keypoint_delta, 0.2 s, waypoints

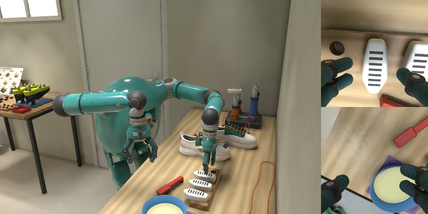R -91 505 868, 1 100 1, 98 -1 19, 64, tips 0 -41 146, 12 40 147, -12 40 147. L 189 617 979, -1 100 1, -40 0 -92, 55, tips 0 37 145, 12 -35 146, -12 -35 146. Base. Camera 710, -1 32 95, 100 3 0

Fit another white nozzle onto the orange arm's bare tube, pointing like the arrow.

R500500500495501499504500500t500500500i500500500m500500500 L500505500502501504498501496t500499500i500500500m500501500 B500500500
